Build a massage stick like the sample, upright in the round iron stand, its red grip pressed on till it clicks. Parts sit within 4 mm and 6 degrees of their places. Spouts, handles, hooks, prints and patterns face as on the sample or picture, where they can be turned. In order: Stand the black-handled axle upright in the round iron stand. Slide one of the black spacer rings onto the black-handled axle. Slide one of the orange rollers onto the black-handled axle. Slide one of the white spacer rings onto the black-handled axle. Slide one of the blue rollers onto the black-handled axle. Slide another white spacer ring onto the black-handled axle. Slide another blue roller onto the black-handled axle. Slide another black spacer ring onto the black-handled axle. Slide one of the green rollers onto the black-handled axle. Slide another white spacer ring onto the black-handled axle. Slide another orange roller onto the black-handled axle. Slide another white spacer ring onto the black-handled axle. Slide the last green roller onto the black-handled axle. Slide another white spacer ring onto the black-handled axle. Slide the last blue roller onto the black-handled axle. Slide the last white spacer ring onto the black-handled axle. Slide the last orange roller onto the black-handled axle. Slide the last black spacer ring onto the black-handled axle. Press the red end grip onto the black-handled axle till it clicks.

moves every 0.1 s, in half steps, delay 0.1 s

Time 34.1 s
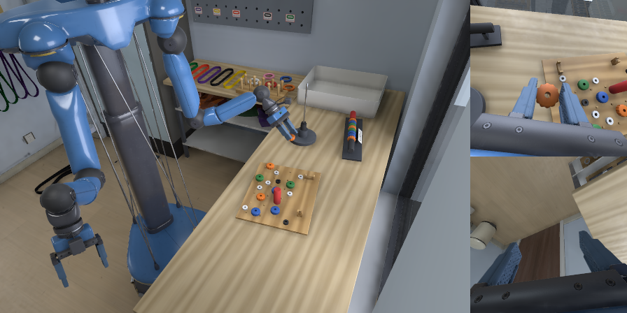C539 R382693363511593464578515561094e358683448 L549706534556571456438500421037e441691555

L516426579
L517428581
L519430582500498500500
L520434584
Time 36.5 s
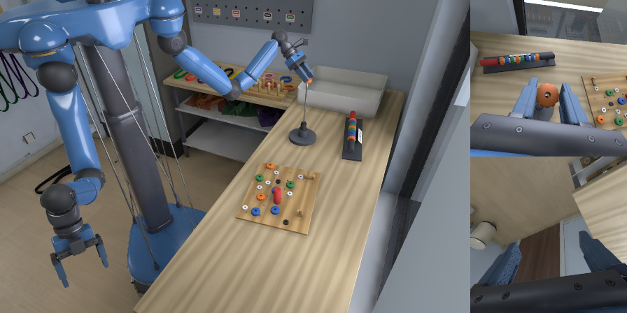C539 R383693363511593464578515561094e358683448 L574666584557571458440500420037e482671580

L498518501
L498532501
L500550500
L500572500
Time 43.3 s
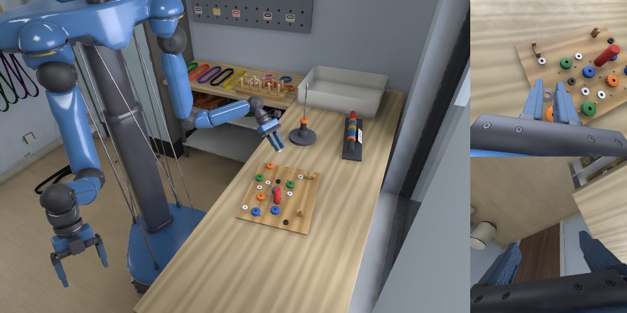C539 R382693363511593464578515561094e358683448 L537715529545570445423500437020e433692555

L529422570500490500500
L531424571500490500500
L529426573500490500500
L532428576500488500500
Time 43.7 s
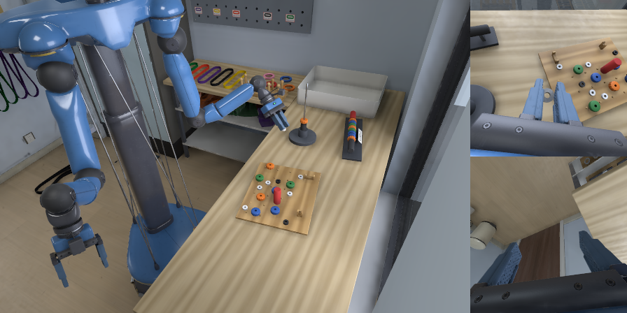C539 R382693363511593464578515561094e358683448 L543698545549571449428500431020e444691558

L535430576500490500500
L535430576500490500500
L535434576500490500500
L539434578500490500500
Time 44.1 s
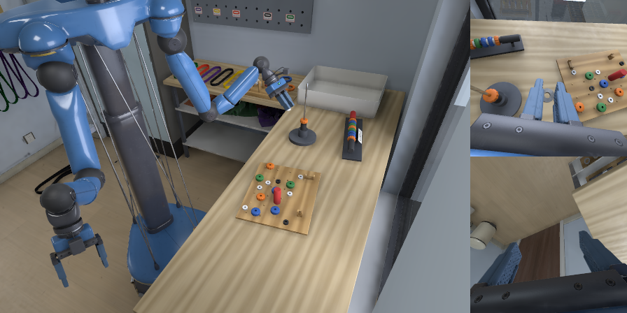C539 R382693363511593464578515561094e358683448 L551683562553570453433500425020e458687566

L540436579501490502500
L543440579500492500500
L546446577500492500500
L549452574500492500500
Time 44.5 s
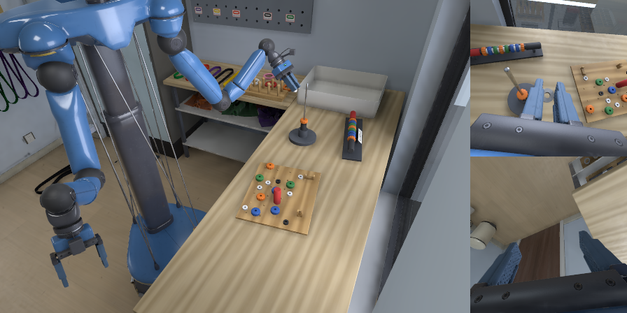C539 R382693363511593464578515561094e358683448 L559671577555571456438500422020e469681574

L543468558
L533484538502498499500
L517494517
L507498505
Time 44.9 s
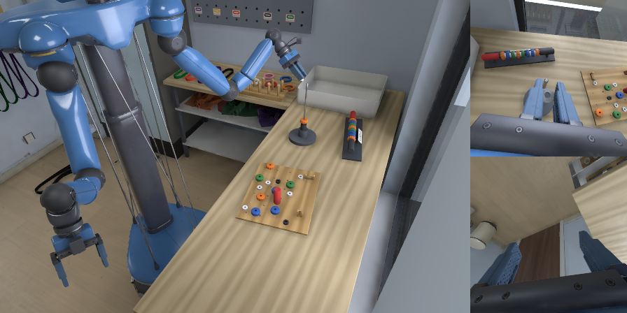C539 R383693363511593464578515561094e358683448 L568665589556571457440500420020e480672583

hold
L499498498
L500500497
L512502489
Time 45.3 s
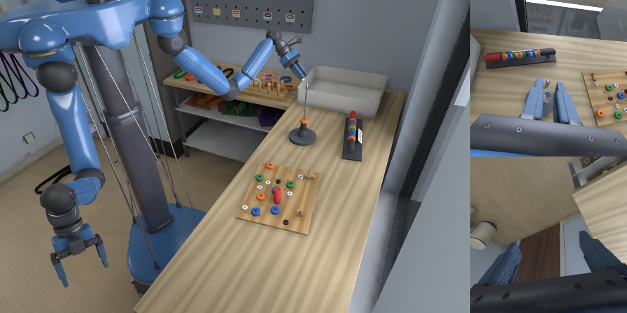C539 R382693363511593464578515561094e358683448 L568665588557571458440500420020e480672582

L524502482
L527504482
L521506484
L512506489
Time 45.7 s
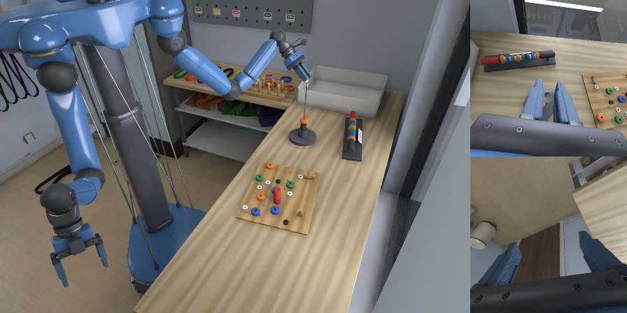C539 R383693363511593464578515561094e358683448 L573666584556571458440500420020e482671581

L503508497
L498514501
L498518501
L500530500
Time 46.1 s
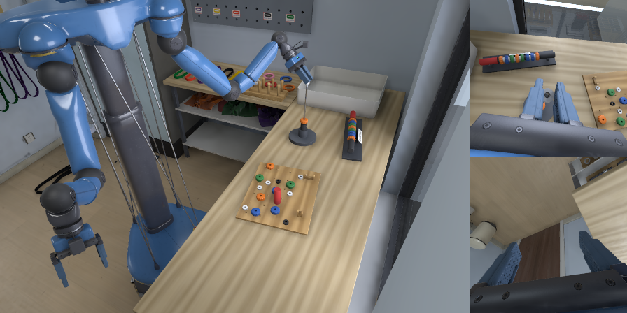C539 R382693363511593464578515561094e358683448 L574669584557571458440500420020e481672580

L500546500
L500566500
L500582500
L500592500
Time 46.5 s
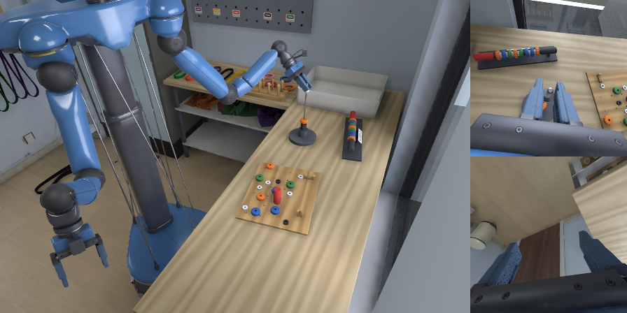C539 R382693363511593464578515561094e358683448 L574681584556571458440500420020e478675578

L498596501
L498598501
L500596500
L500586500
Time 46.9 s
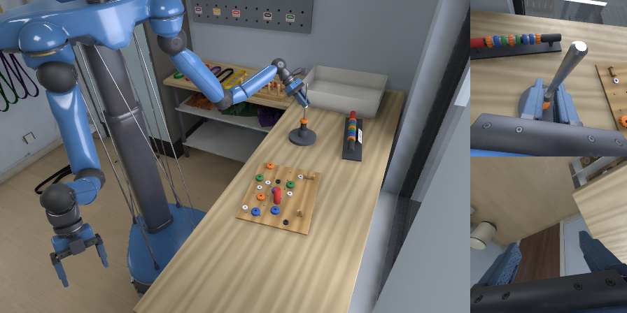C539 R382693363511593464578515561094e358683448 L574702584556571457440500420020e472680575

L498572501
L498552501
L500534500500498500514
L500516500
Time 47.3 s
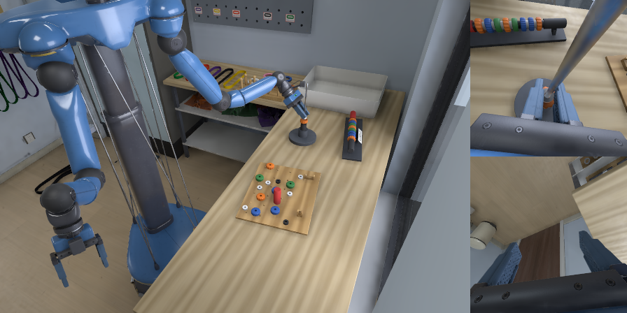C539 R382693363511593464578515561094e358683448 L574718584557571458440500420020e469681574

hold
hold
hold
hold
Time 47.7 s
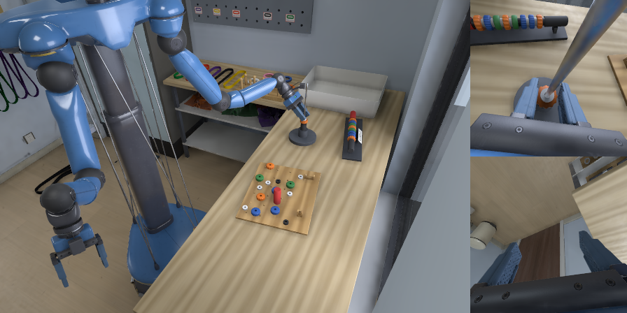C539 R382693363511593464578515561094e358683448 L574718584557571458441500420034e469681574

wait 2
L479488516
L457476530
L433470535500502500500
L416472529500504500513
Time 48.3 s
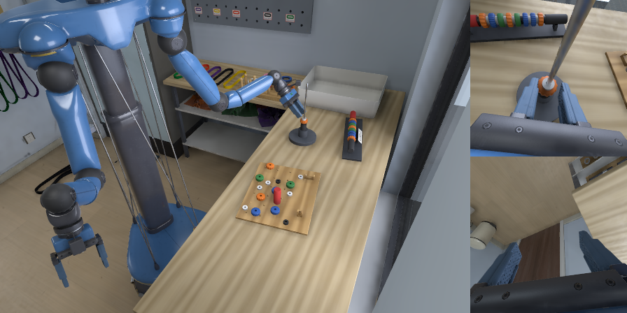C539 R383693363511593464578515561094e358683448 L565714589557571458440500420034e464684574

L416486486500504500500
L428500436500506500500
L442510407500508500500
L454514396498508501500
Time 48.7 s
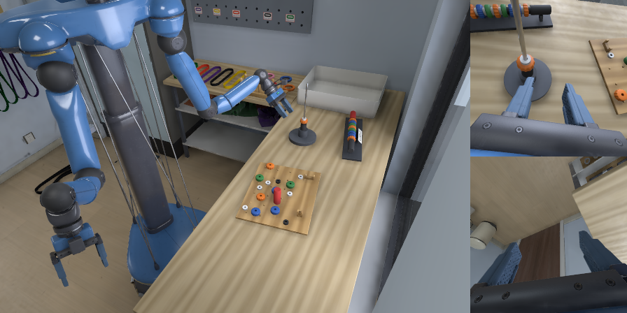C539 R382693363511593464578515561094e358683448 L550713582556571456438501422047e453688569

L464518393498508501500
L469520394500508500500
L471520395500508500500
L476520394500508500500
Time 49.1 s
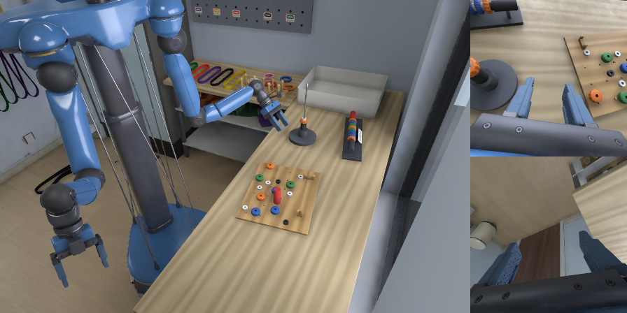C539 R382693363511593464578515561094e358683448 L542717556552571453433500426047e437692557

L477522392497508500500
L479524394497508500500
L479524394500508500500
L480524392500508500500
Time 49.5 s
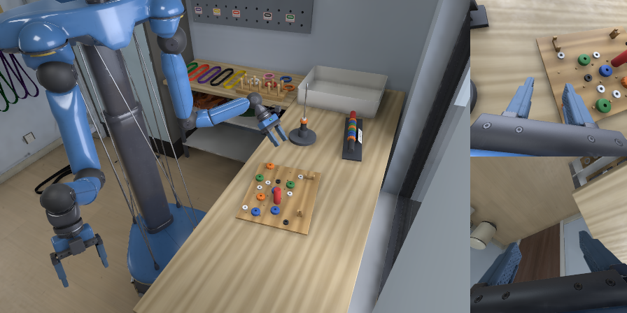C539 R382693363511593464578515561094e358683448 L537722532549571450428500430047e429692555

L481526394499506498500
L481528394497506500500
L483530395498506501500
L483532395500506500500
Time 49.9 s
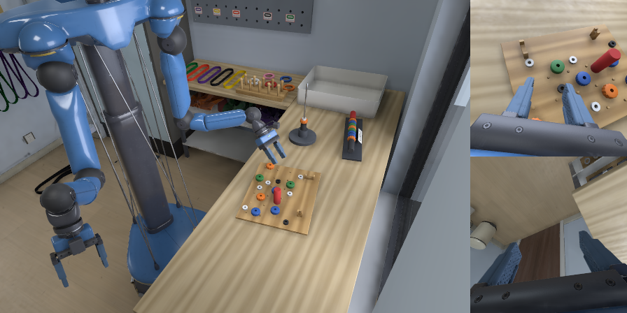C539 R382693363511593464578515561094e358683448 L532729508547571447425500433047e427692555

L483534398500506500500
L484534405500506500500
L486532427
L489524451
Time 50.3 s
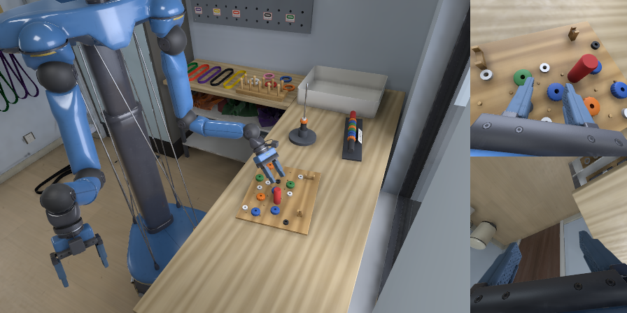C539 R382693363511593464578515561094e358683448 L528736488545571446423501436047e430692555

L495512476
hold
hold
L501514502
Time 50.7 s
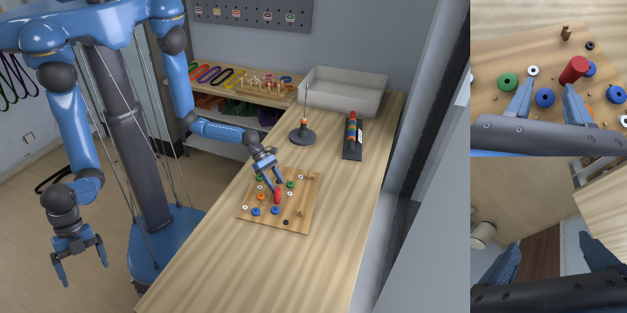C539 R382693363511593464578515561094e358683448 L528738485545571446423500436047e431692554

L501526502
L501526502
L501522502
L500514500
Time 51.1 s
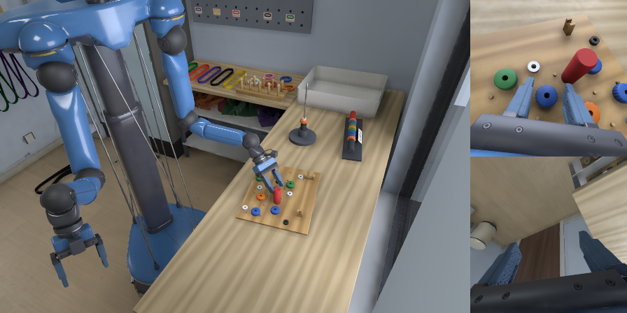C539 R382693363511593464578515561094e358683448 L528743485545571446423500436047e431692554

L498508501
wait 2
L500500500500500500460
L500500500500500500460
L500500500500500500460
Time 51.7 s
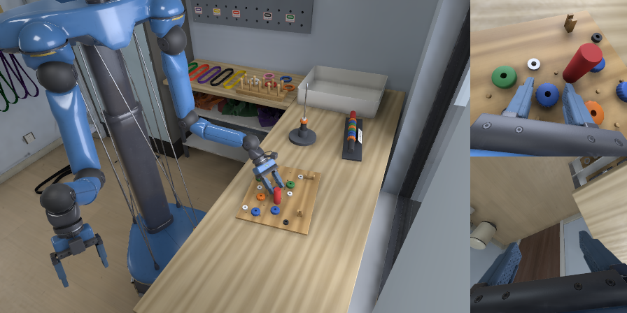C539 R382693363511593464578515561094e358683448 L528745485545571446423500436047e431692554

hold
L500498500500500500460
L500498500500500500490
L500500500500500500490
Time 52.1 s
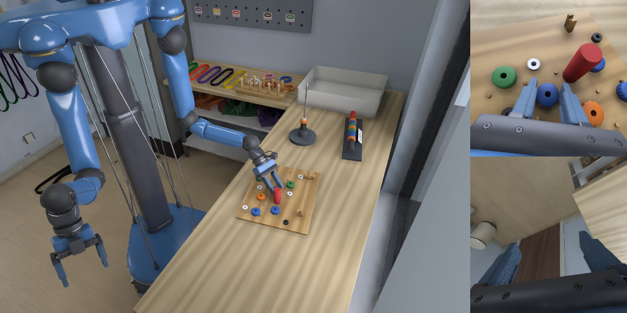C539 R382693363511593464578515561094e358683448 L528745485545571446423500436037e431692554

L500500500500500500490
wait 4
L501474502
L502446506
L505428527
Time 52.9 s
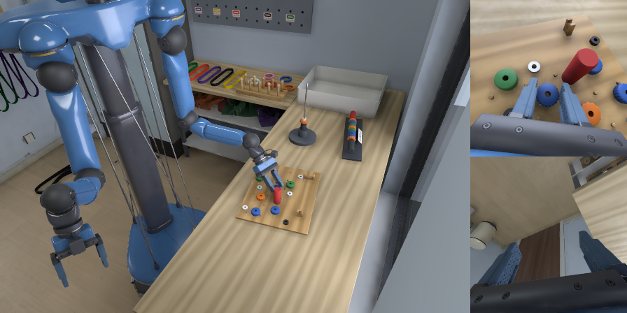C539 R383693363511593464578515561094e358683448 L528740485545571446423500436037e431692554

L511420549498498501500
L517420562498496501500
L521424572500494500500
L523428578500494500500
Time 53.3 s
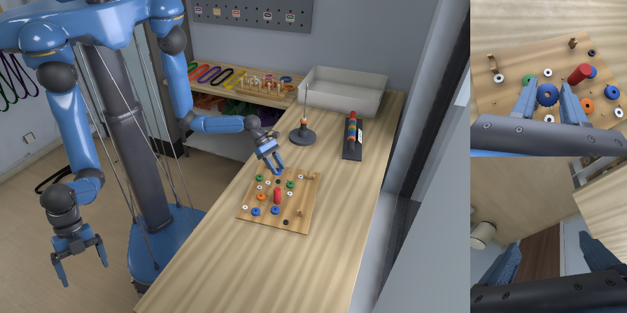C539 R382693363511593464578515561094e358683448 L531723496546571446424500435037e430692555

L525432580500494500500
L526434581502494499500
L526436584502494499500
L527438585500494500500
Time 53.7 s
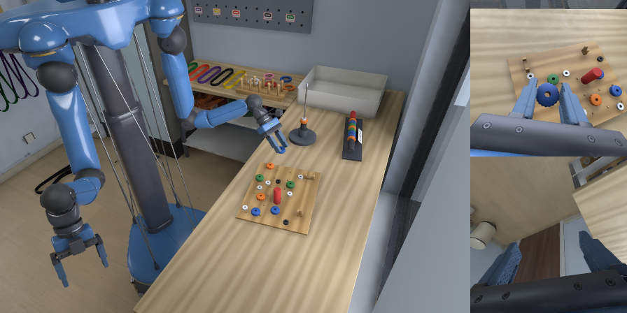C539 R382693363511593464578515561094e358683448 L536708514549571449427500431037e432692554

L527438585500492500500
L527440585500492500500
L528442587500494500500
L530442588500494500500
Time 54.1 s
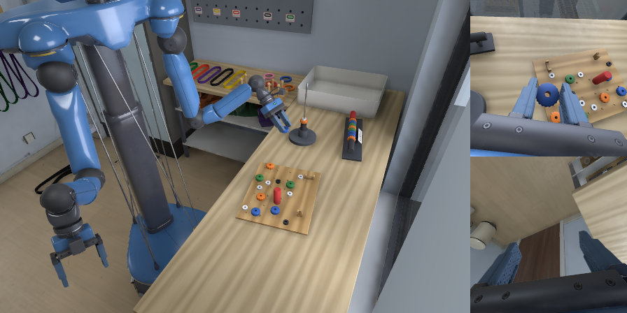C539 R382693363511593464578515561094e358683448 L543693536552570451431500427037e443691556

L530444588501492502500
L531446587501492502500
L531446587500494500500
L532448589500494500500
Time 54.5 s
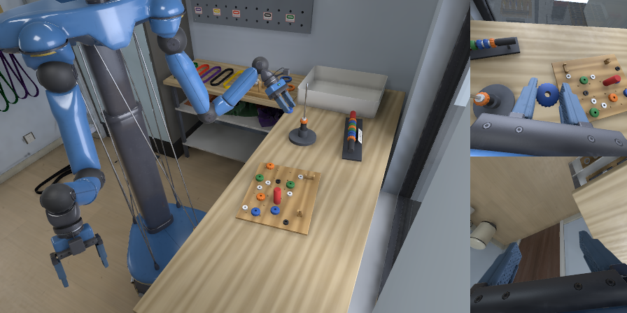C539 R382693363511593464578515561094e358683448 L550681555554571454435500424037e457688563

L534450590500494500500
L535450589502494499500
L537452587502494499500
L540458588500494500500
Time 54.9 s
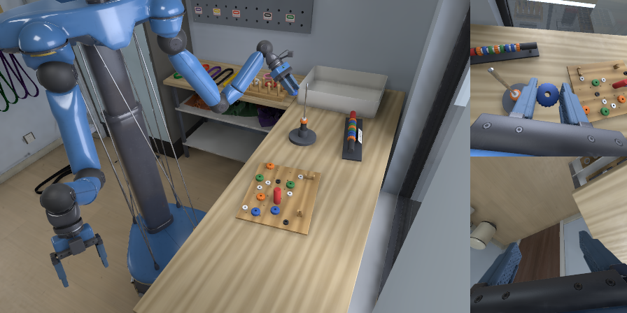C539 R382693363511593464578515561094e358683448 L557671572556571456438500421037e467683571

L541464581500496500500
L537474563
L528486542
L514494519
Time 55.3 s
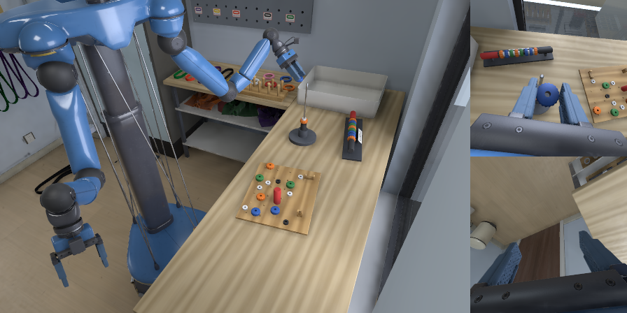C539 R383693363511593464578515561094e358683448 L565665588556571457440500420037e478674582

L504498505
hold
hold
hold
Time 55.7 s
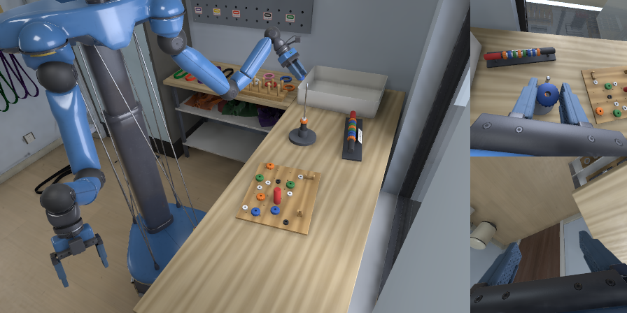C539 R382693363511593464578515561094e358683448 L566664590557571458440500420037e479672583

hold
L518500487
L533502477
L534504475
L527506479
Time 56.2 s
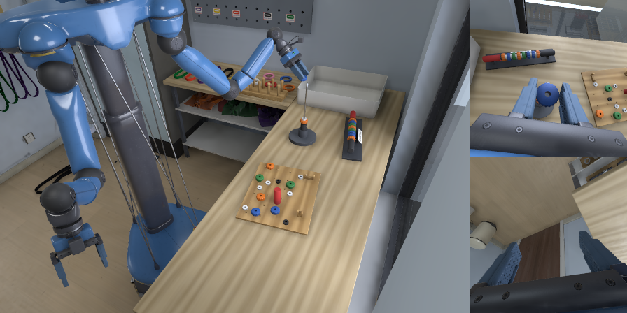C539 R382693363511593464578515561094e358683448 L570665587556571457440500420037e481672582

L514506488
L503508497
L498512501
L498518501
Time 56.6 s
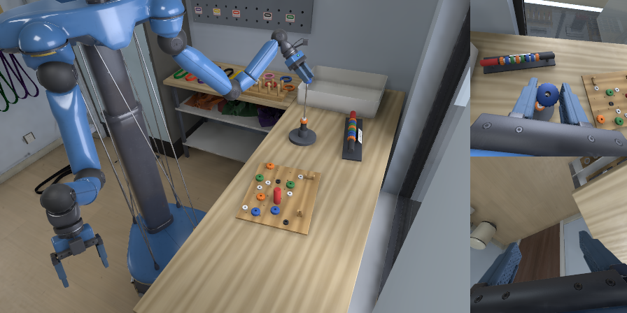C539 R383693363511593464578515561094e358683448 L574667584557571458440500420037e482672580

L500530500
L500544500
L500564500
L500580500
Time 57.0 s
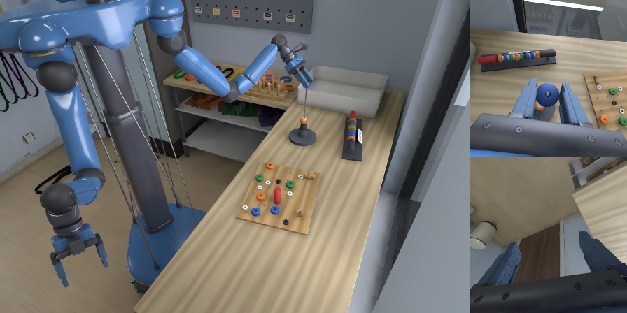C539 R382693363511593464578515561094e358683448 L574673584556571457440500420037e479674579

L500588500
L500592500500498500500
L498594501
L498594501
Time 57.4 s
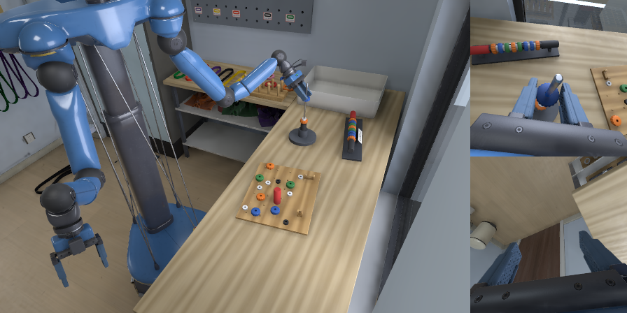C539 R382693363511593464578515561094e358683448 L574695584557571458440500420037e472679575

L498582501
L500568500
L500550500
L500532500500500500511
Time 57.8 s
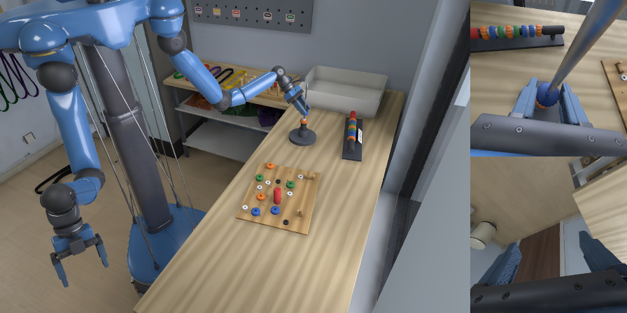C539 R382693363511593464578515561094e358683448 L574712584557571458440500420037e469681574

L498514501
hold
hold
hold
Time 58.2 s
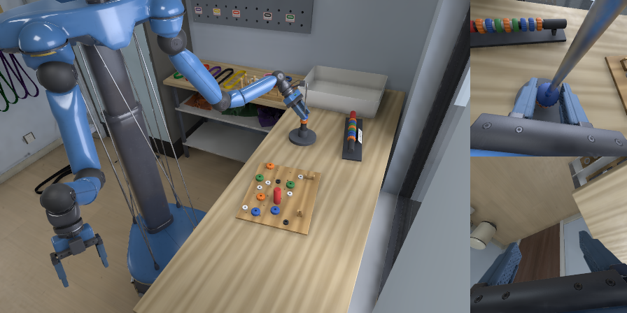C539 R382693363511593464578515561094e358683448 L574715584557571458440500420037e469681574

hold
hold
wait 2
L481488514
L459478526
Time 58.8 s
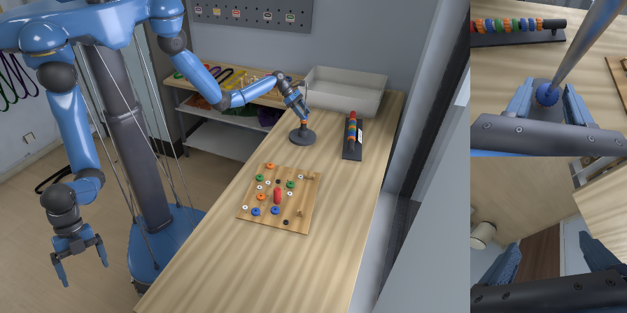C539 R383693363511593464578515561094e358683448 L572714586557571458440500420048e468682574

L435478520500502500500
L418484503500506500484
L420496464500508500500
L431510427500510500500
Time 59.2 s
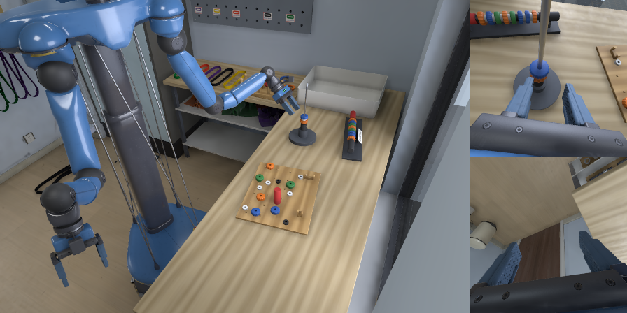C539 R382693363511593464578515561094e358683448 L556711585556571456438500422040e457687571

L442518407500512500500
L451522402500512500500
L455524401498514501500
L457524399498514501500
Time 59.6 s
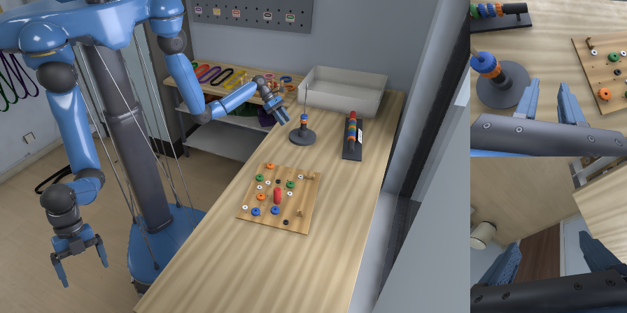C539 R382693363511593464578515561094e358683448 L545716564551571451431500428032e443691561

L458524401500514500500
L461524401500514500500
L464526401499514498500
L464528398497512500500
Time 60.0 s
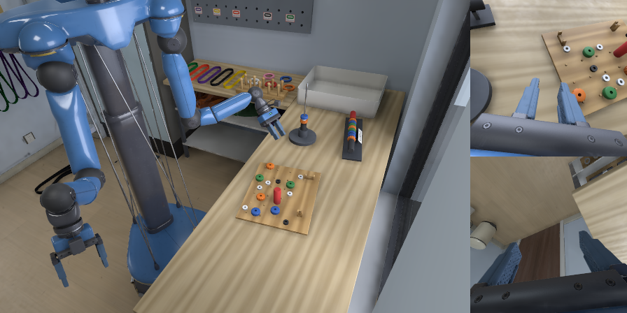C539 R382693363511593464578515561094e358683448 L536721542546571446424501435032e432692555

L465528400498512501500
L465530403500512500500
L465532403500512500500
L467534401500512500500
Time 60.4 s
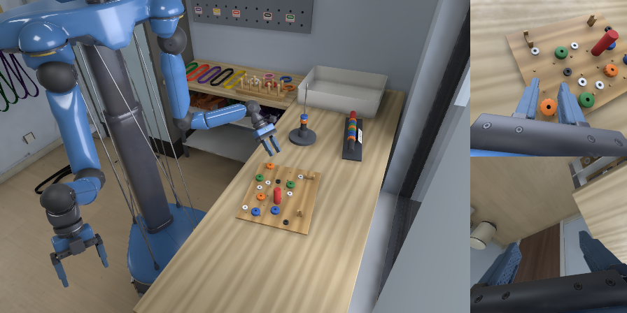C539 R382693363511593464578515561094e358683448 L528728520541571443418500442032e424692555

L467538404497510500500
L469538413497508500500
L475534435
L483526456500502500500
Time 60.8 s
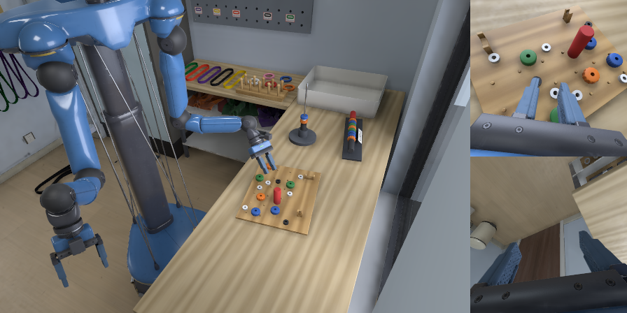C539 R382693363511593464578515561094e358683448 L521736501537571440415500447032e422692557

L492514478500502500500
hold
hold
L501514502
